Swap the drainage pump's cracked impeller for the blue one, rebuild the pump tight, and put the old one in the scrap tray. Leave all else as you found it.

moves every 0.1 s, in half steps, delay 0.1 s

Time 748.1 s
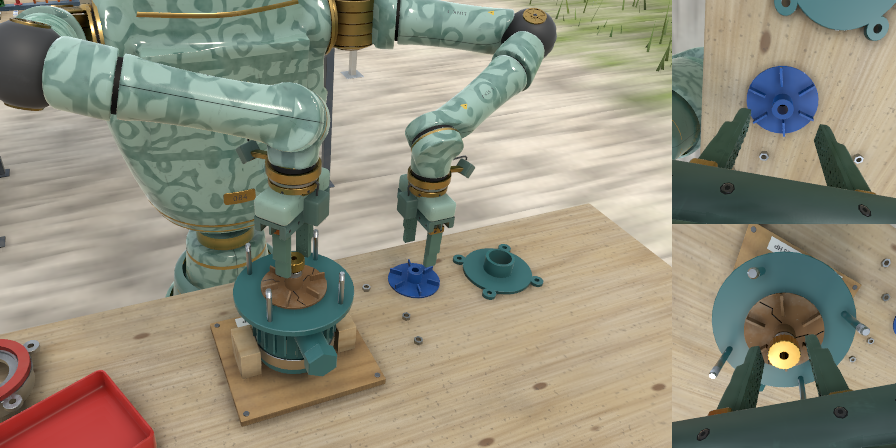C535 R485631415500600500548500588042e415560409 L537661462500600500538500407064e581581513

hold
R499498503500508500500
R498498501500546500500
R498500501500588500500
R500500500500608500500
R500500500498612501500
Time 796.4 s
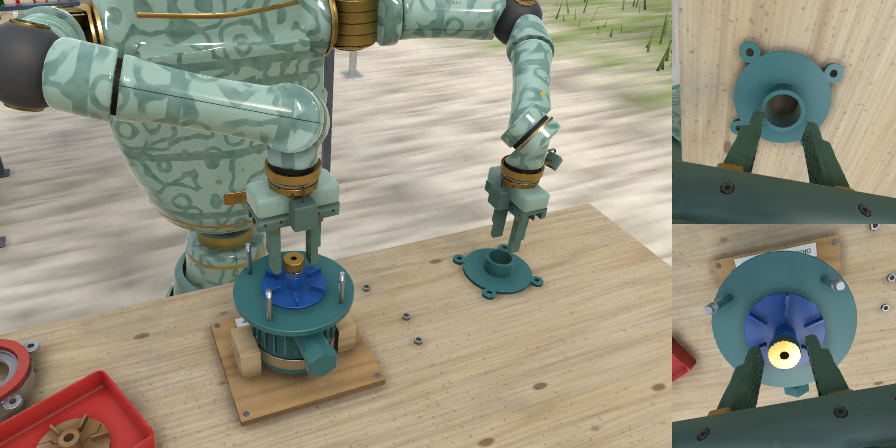C535 R486631415500600500586500551042e415560409 L576661470500600500538500407039e582582538

R498500501500476500500
hold
hold
R501498502501502502460
R501498502501510502460
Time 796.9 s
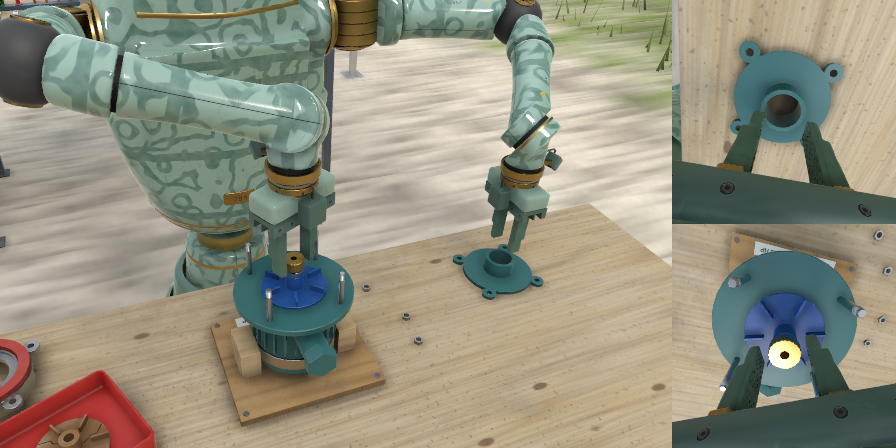C535 R485631415501600500568500574042e415559409 L576661470500600500538500407039e582582538

R498500501500548500471
R500500500500588500500e494512496
R500500500498608501500
R500500500498612501500
R501500502498610501500
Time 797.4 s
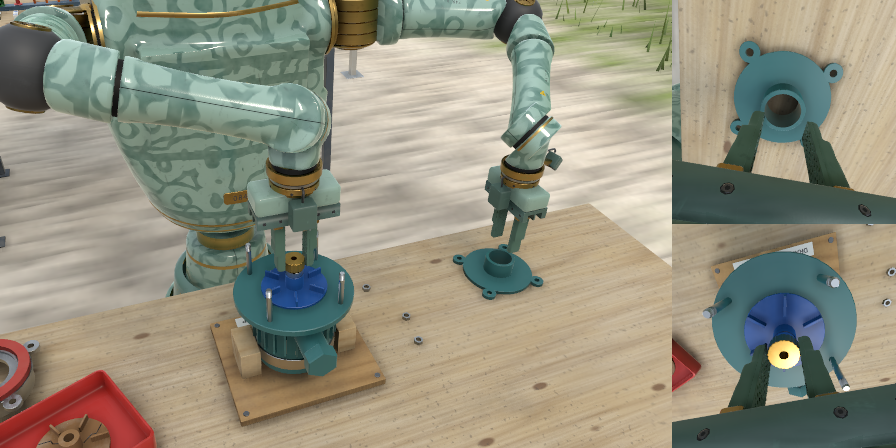C535 R486631415500600500597500525029e415561409 L576661470500600500538500407039e582581538

R500500500498612501500
R501500502500612500500
R500500500500610500500
R500500500500610500500
R500500500498610501500e496520495
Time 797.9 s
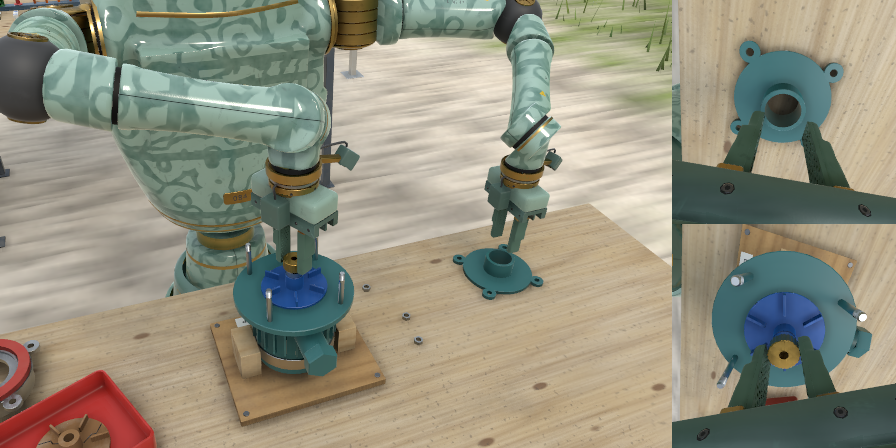C535 R485631415500600500570500428029e414564408 L576661470500600500538500407039e582581538

R500500500498610501500
R501500502500612500500
R501500502500610500500
R500500500498612501500
R500500500498612501500
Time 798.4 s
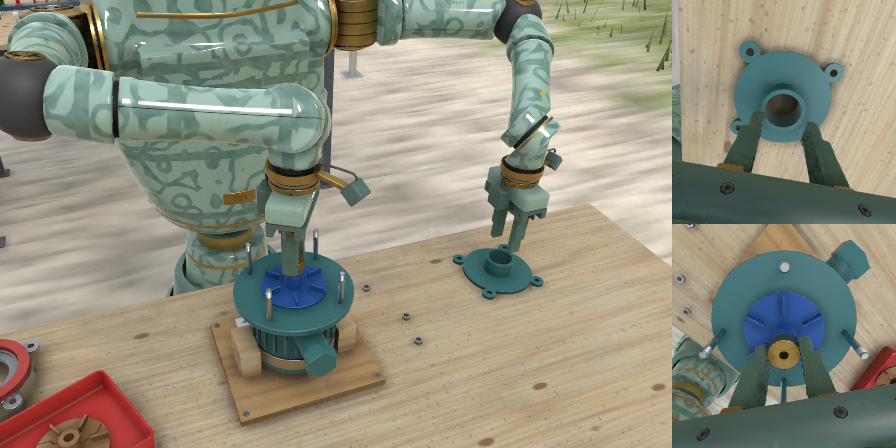C535 R485631415500600500472500404029e414568407 L576661470500600500538500407039e582582538

R500500500498610501500
R500500500498612501500
R500500500498610501500
R500500500498610501500
R500500500498612501500
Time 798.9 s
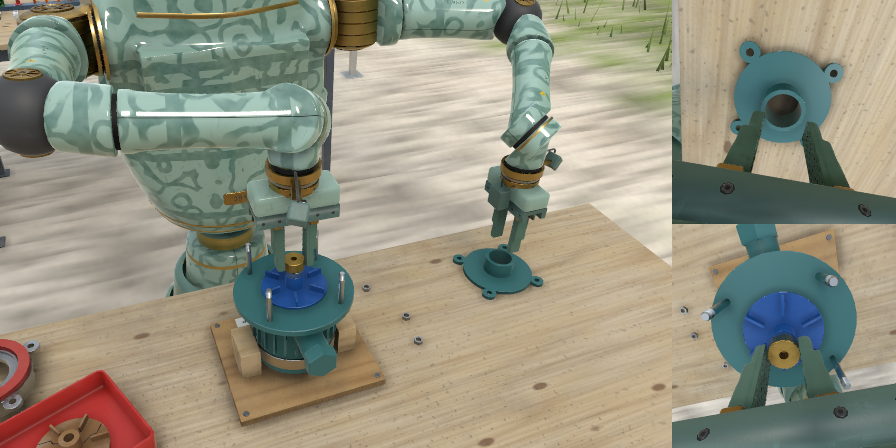C535 R485631415500600500403500477029e413573406 L576661470500600500538500407039e582582538

R500500500498612501500e502528499
R500500500500610500500
R500498500500612500500
R500498500500612500500
R500498500500612500500
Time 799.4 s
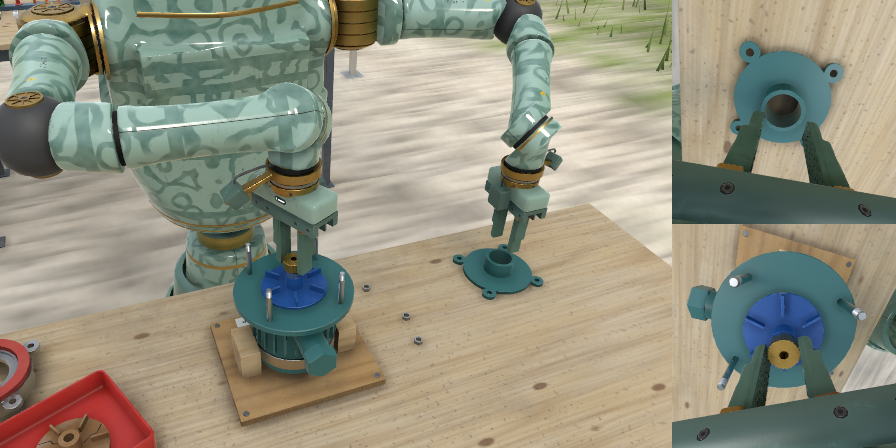C535 R485631415500600500424500566029e414580406 L576661470500600500538500407039e582582538

R500498500500602500500
R500498500500564500500
hold
R500498500500504500500
hold
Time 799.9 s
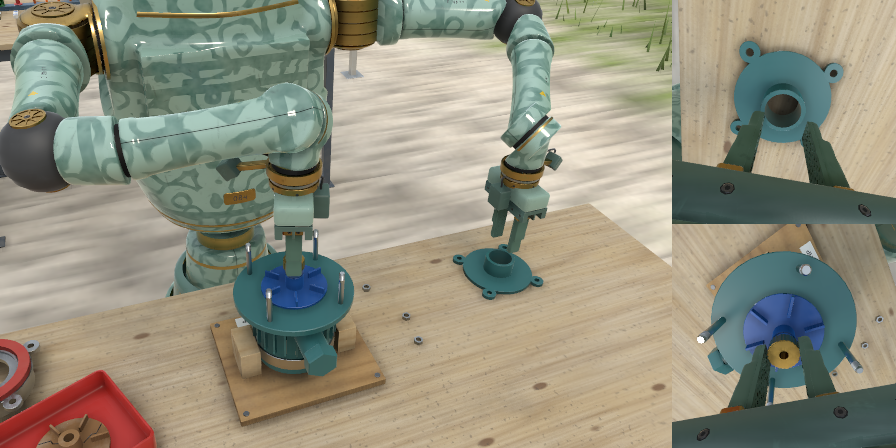C535 R485631415500600500496500600029e414585406 L576661470500600500538500407039e582582538

hold
R500498500500498500513
hold
R500498500500500500500
R499500503
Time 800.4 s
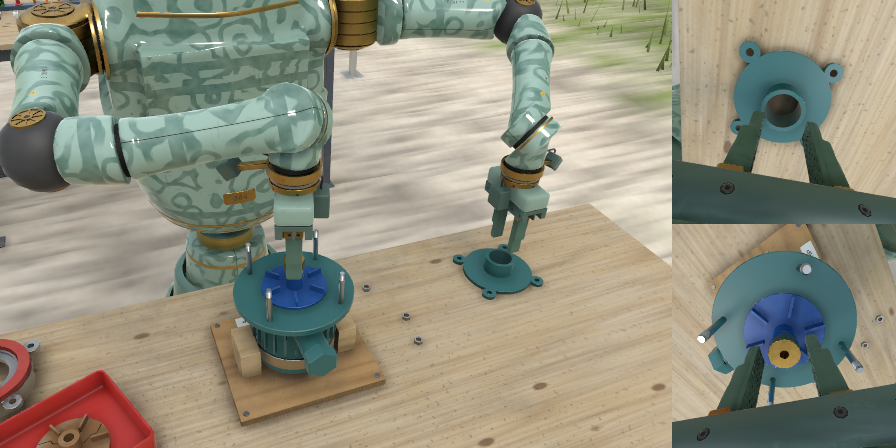C535 R485631415500600500496500600042e414584406 L576661470500600500538500407039e582582538

R499500503500492500500
R498500501500454500500
R500500500500412500500
R499498503500392500500
R499498503500388500500
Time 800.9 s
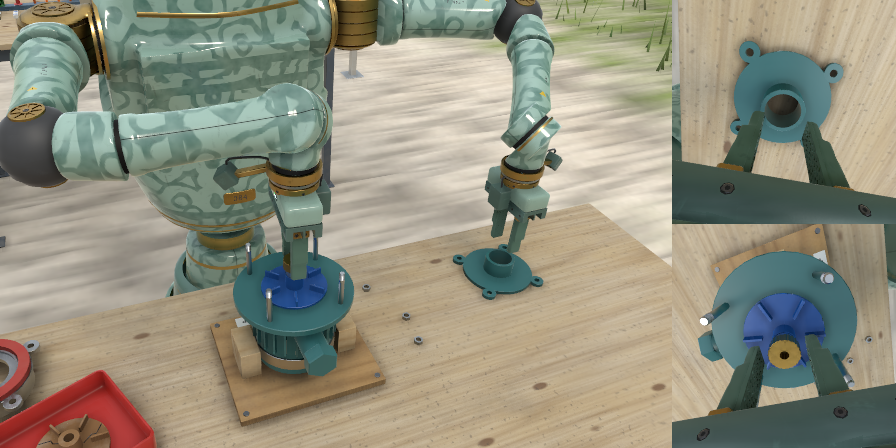C535 R486631415500600500463500593042e414582406 L576661470500600500538500407039e582582538

R498498501500388500500
R500500500500390500500
R500500500502388499500
R498498501502390499500
R498498501500390500500
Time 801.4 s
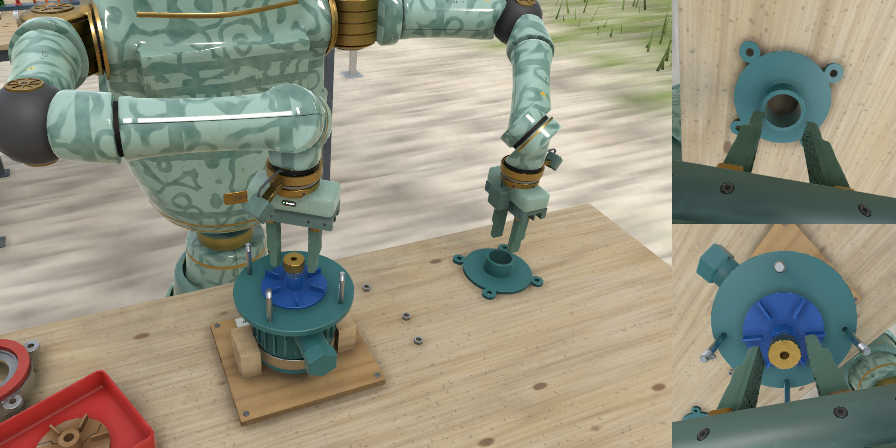C535 R486631415500600500401500512042e414575406 L576661470500600500538500407039e582582538

R499498503500390500500e501484502
R501498502500390500500
R500500500500388500500
R500498500500390500500
R498500501500390500500
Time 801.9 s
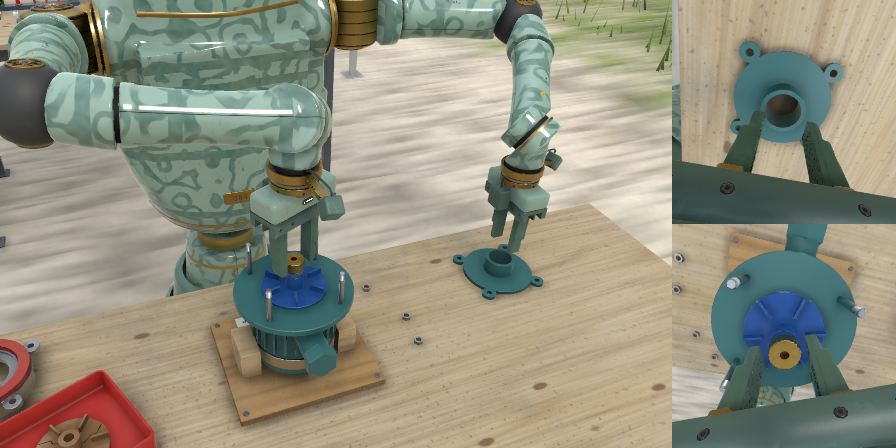C535 R486631415500600500440500420042e414570407 L576661470500600500538500407039e582582538

R498498501502388499500
R498498501502388499500
R500498500500388500500
R501500502500390500500
R500500500500390500500
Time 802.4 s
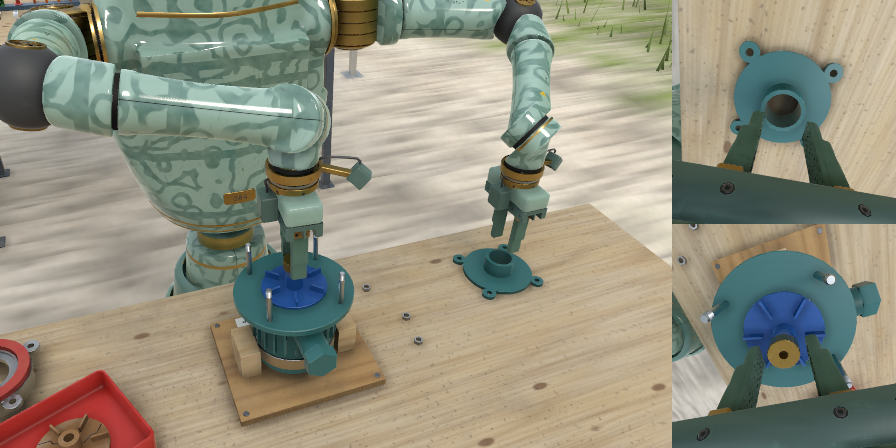C535 R485631415500600500540500408042e414565408 L576661470500600500538500407039e582582538

R498498501500388500500
R498498501500390500500
R500500500502390499500
R500500500501390502500
R499498503500390500500e501494502
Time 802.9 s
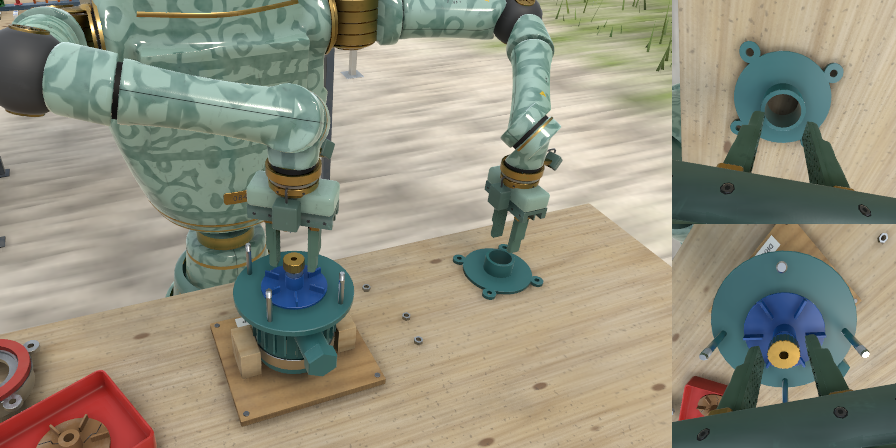C535 R486631415500600500600500490042e415561409 L576661470500600500538500407039e582582538

R501498502500388500500
R500498500500396500500
R500498500500436500500
R498500501
hold
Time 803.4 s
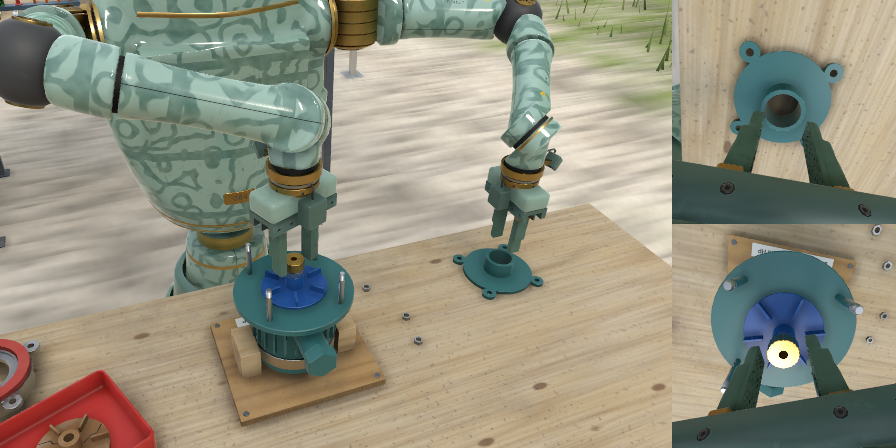C535 R486631415500600500569500572042e415559409 L576661470500600500538500407039e582582538

hold
R501498502501500502460
R501498502501508502460
R500500500500548500463
R500500500499588498500
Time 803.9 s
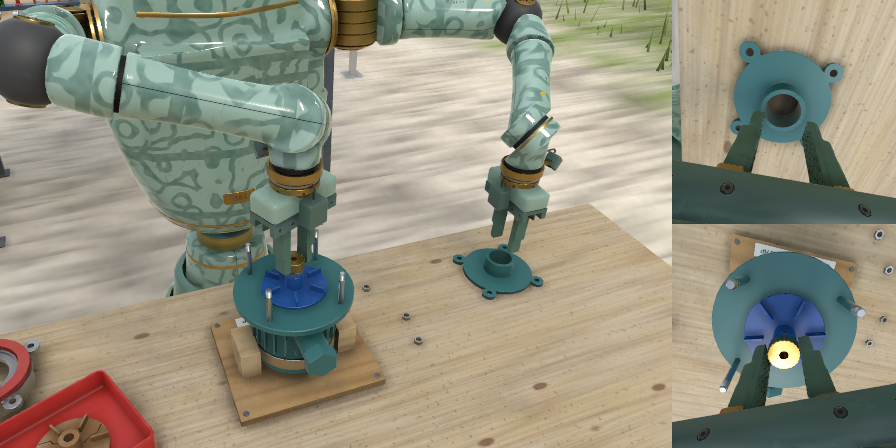C535 R486631415499600500570500572029e416559409 L576661470500600500538500407039e582582538

R500500500500608500500
R500500500500612500500
R501500502498612501500
R500500500498610501500
R500500500498610501500e496518495
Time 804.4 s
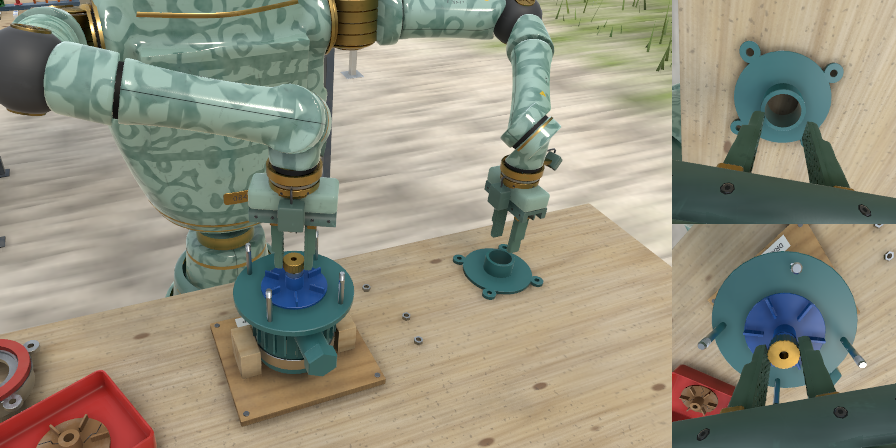C535 R485631415500600500599500484029e415562409 L576661470500600500538500407039e582582538

R500500500498612501500
R500500500500612500500
R500500500499610498500
R500500500498612501500
R500500500498612501500
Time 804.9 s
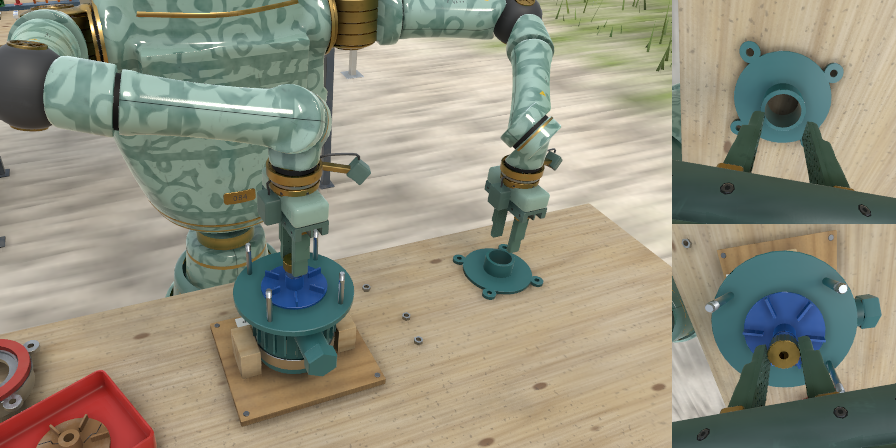C535 R485631415500600500535500406029e414566408 L576661470500600500538500407039e582582538

R501500502498610501500
R501500502497610499500
R500500500497610499500
R500500500498612501500
R500500500498610501500
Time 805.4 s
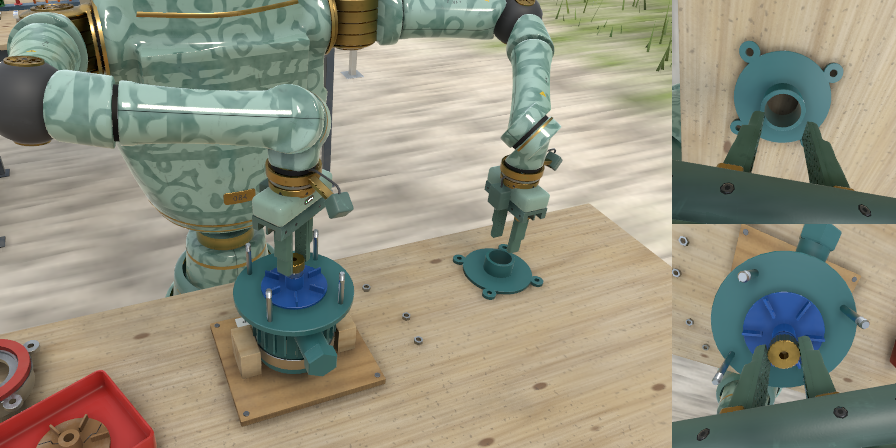C535 R485631415500600500435500424029e414570407 L576661470500600500538500407039e582582538

R500500500498612501500
R500500500498610501500
R500500500498610501500e499526498
R500500500500612500500
R501500502500612500500
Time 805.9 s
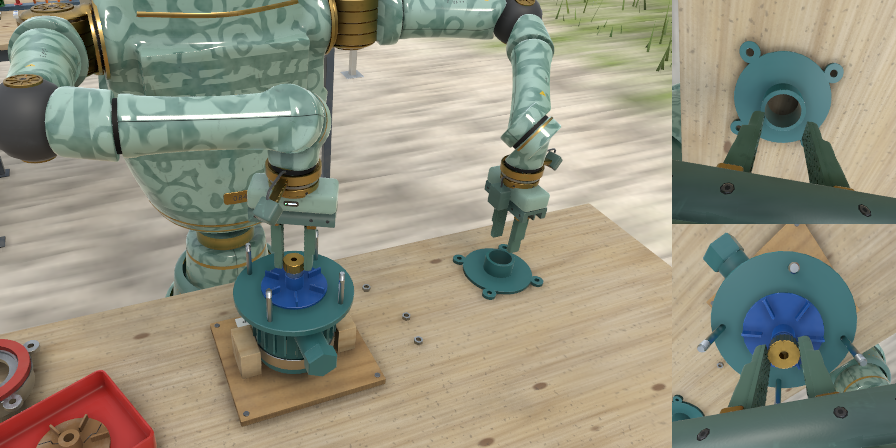C535 R485631415500600500402500519029e413575406 L576661470500600500538500407039e582582538

R501500502500610500500
R501500502500610500500
R501500502500610500500
R500500500500604500500
R500500500500564500500
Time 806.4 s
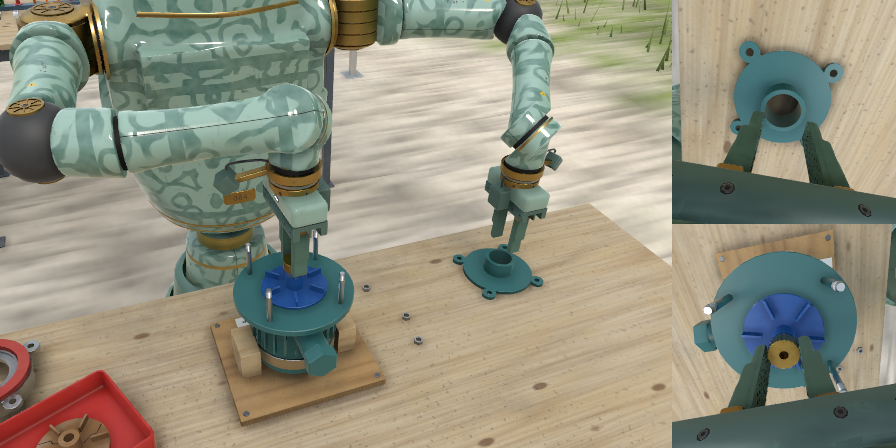C535 R485631415500600500469500595029e414582406 L576661470500600500538500407039e582582538

hold
R501500502500504500500
hold
hold
R500500500500498500513
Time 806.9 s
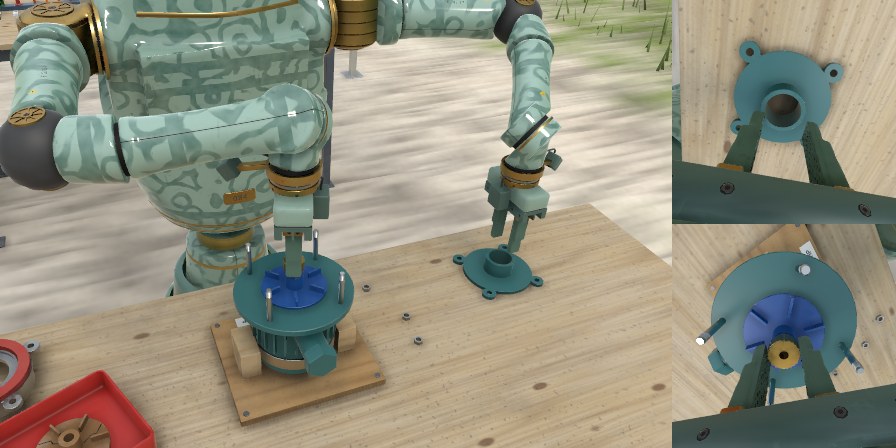C535 R485631415500600500497500600029e414584406 L576661470500600500538500407039e582582538

hold
hold
R499498503
R499498503500492500500
R500498500500454500500
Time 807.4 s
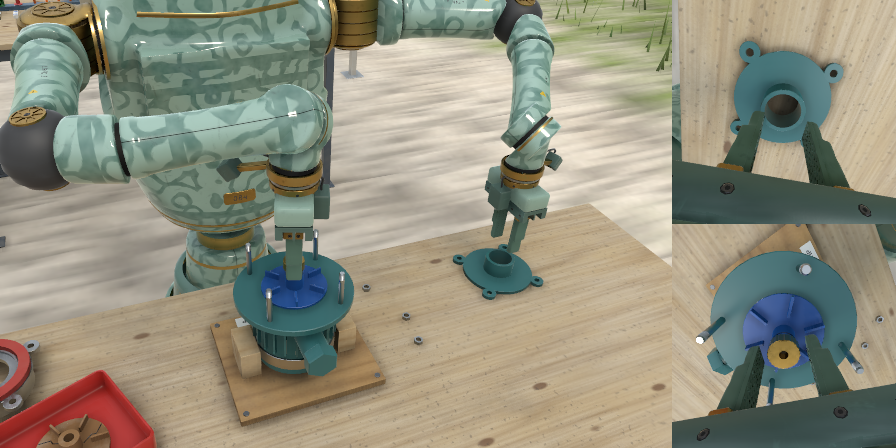C535 R485631415500600500496500600042e414584406 L576661470500600500538500407039e582582538

R500500500500410500500
R498500501500390500500
R498498501500388500500
R498498501502388499500
R500498500502388499500
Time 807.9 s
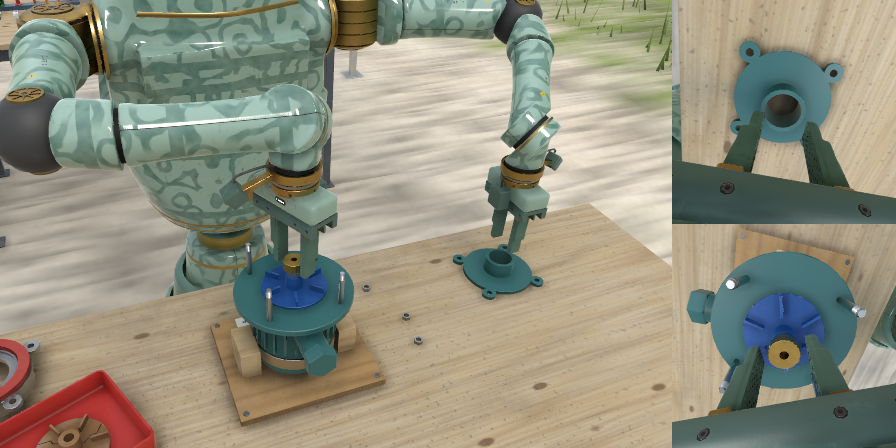C535 R485631415500600500420500560042e414578406 L576661470500600500538500407039e582582538

R500498500500388500500
R499500503500386500500e503486501
R499500503500388500500
R500500500500388500500
R500498500502388499500
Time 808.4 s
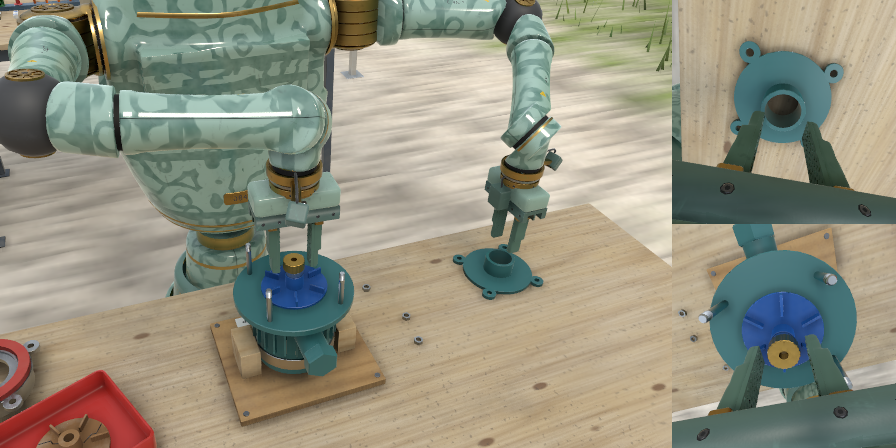C535 R485631415500600500409500459042e414573406 L576661470500600500538500407039e582582538

R498498501502388499500
R500498500500388500500
R500500500500388500500
R500498500502388499500
R498498501502388499500
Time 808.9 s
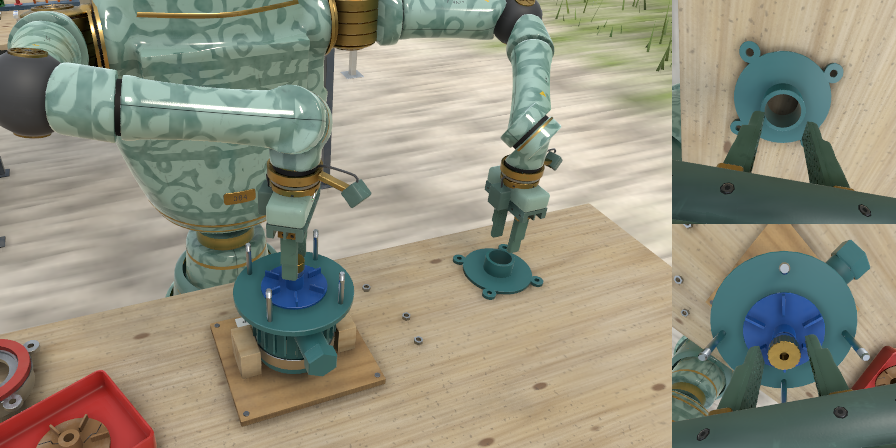C535 R486631415499600500493500400042e414567407 L576661470500600500538500407039e582582538

R498498501500388500500
R501500502500386500500
R500500500502388499500
R500498500502388499500
R498498501500388500500
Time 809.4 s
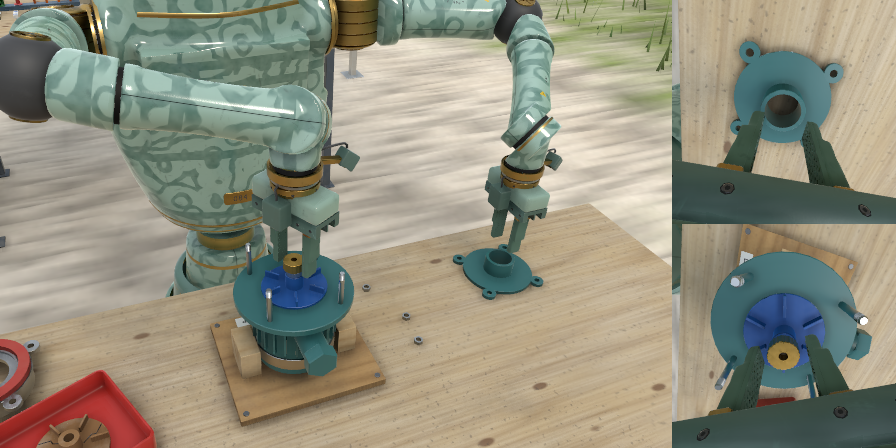C535 R486631415500600500584500446042e415563408 L576661470500600500538500407039e582582538

R499498503500394500500
R499500503500436500500
hold
hold
R500498500
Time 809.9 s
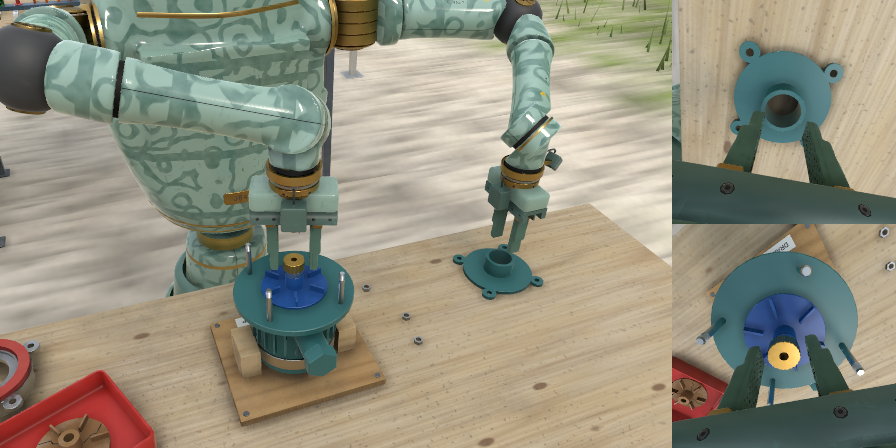C535 R485631415500600500600500504042e415561409 L576661470500600500538500407039e582582538

R500498500500500500460
R500498500500500500460
R498500501500508500460
R500498500500546500490
R501498502500586500490
R500498500500604500490e496518495
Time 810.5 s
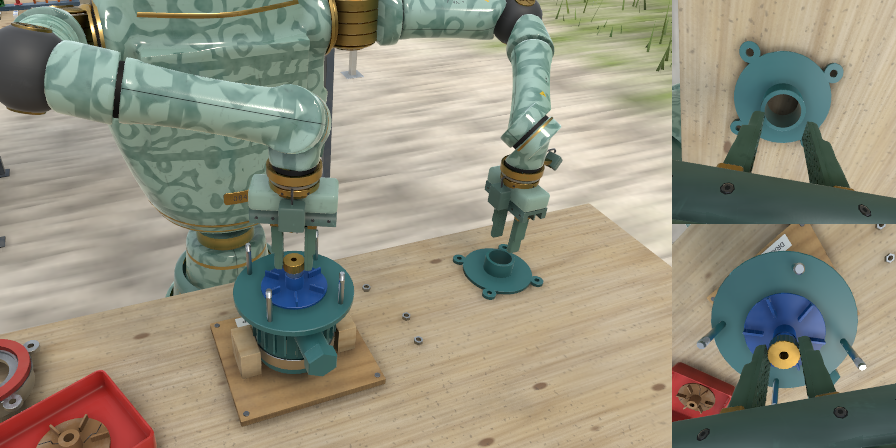C535 R485631415500600500599500489029e415561409 L576661470500600500538500407039e582582538

R500498500500608500500
R500498500500610500500
R500498500500608500500
R500498500498606501500
R500498500498608501500
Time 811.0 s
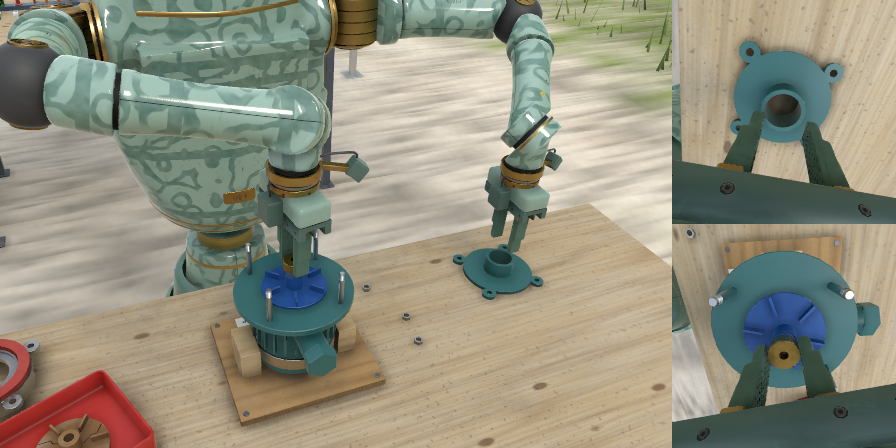C535 R485631415500600500544501410029e414565408 L576661470500600500538500407039e582581538

R500498500498608501500
R500498500498606501500
R500498500498608501500
R500498500498608501500
R500498500498610501500
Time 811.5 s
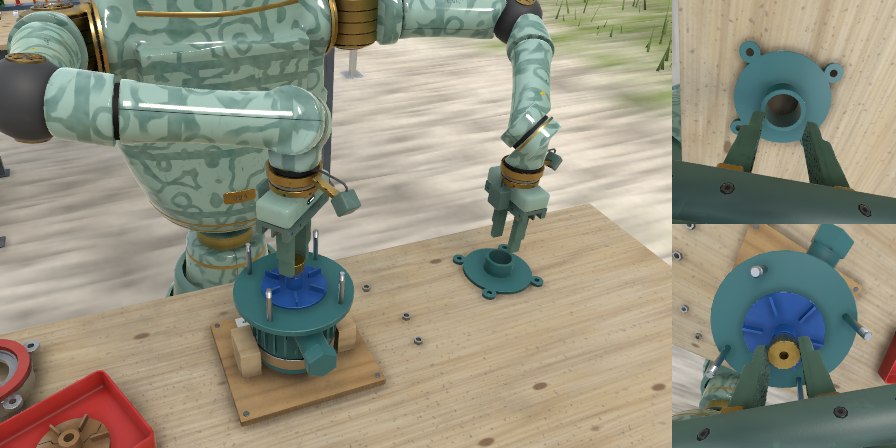C535 R485631415500600501446500416029e414569407 L576661470500600500538500407039e582581538

R500498500498606501500
R500498500498606501500
R500498500498608501500
R500498500498608501500
R500498500498606501500e504526499
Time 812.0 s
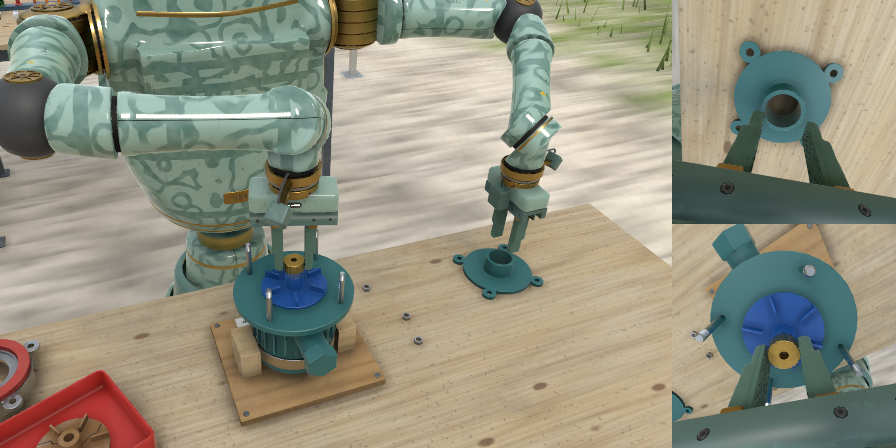C535 R485631415500600501400500503029e413574406 L576661470500600500538500407039e582581538

R500498500499608503500
R500498500500608500500
R500498500500606500500
R500498500500606500500
R500498500500608500500
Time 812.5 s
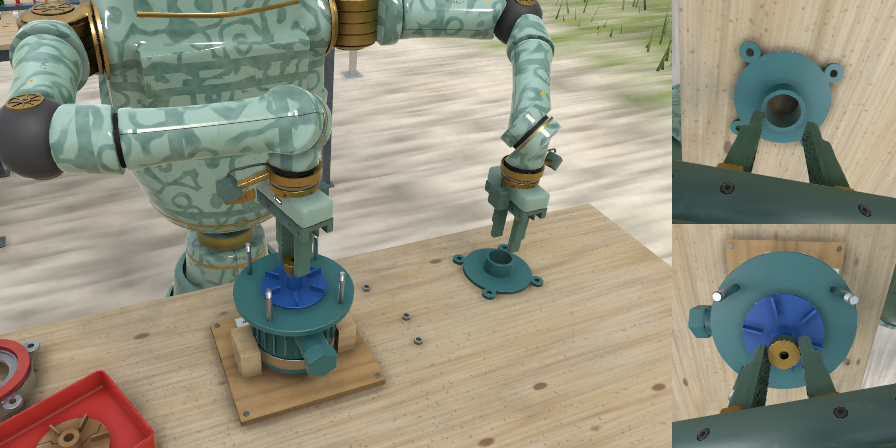C535 R485632415500600500450500587029e414581406 L576661470500600500538500407039e582582538

R500498500500606500500
R500498500500600500500
R500498500498592501500e513570513
R500498500498566501500e516582518
R500498500499530498500
